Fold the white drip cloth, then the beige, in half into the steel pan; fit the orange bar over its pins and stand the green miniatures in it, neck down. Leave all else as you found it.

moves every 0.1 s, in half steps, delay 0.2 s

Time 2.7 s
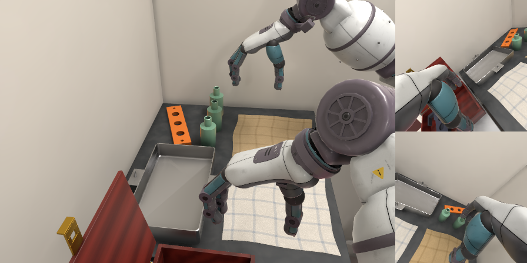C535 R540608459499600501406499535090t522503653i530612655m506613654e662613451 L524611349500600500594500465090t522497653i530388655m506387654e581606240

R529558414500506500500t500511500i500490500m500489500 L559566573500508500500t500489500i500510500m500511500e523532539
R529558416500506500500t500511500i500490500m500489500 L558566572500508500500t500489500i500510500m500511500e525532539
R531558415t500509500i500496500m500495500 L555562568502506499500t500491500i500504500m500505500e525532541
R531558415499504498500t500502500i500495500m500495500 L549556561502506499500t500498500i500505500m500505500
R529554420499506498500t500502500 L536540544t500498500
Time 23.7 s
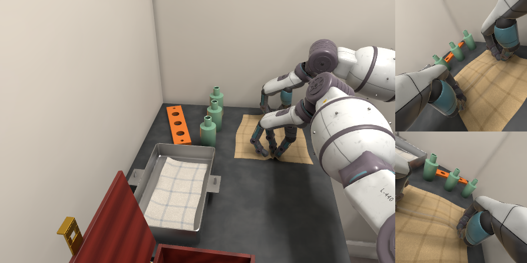C535 R560652493499600501410499544000t522556649i529568653m506562652e692617449 L553652446499600501590501457001t520452652i529441654m506420652e575599317

hold
Rt503519492
Lm500501500
Rt502518493 Lt505475490i500518492
R502508499t502516493i499486495 L498502501t505476491m500500501
R502504499 L498498501t504477491i500517492e494492500
R500488500499496498500t502515494i499487495 L498482501500498500500t505478492e480476503
R500472500499492498500 L498464501500494500500i500516493e469462506
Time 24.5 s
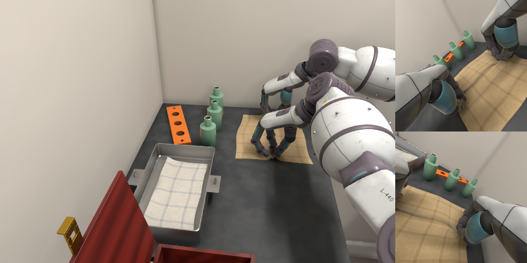C535 R561652493499600501410499544000t522556650i530568653m507563653e692617449 L553652446499600501590501457000t519451652i528440654m506422652e575599317

R500454500499490498500t502514494 L499450502499490498500e464450512
R501448498499488498500m500497499 L501448502499490496500t504479492i499516493e465448516
R500456500498490501500 L501456502499492498500t501501501i499500500m500497502e471454514
R500474500498494501500t502513495 L502474499498494499500t501498501i499496500m500500502e480468509
R500490500 L500490500m500502502e489484507
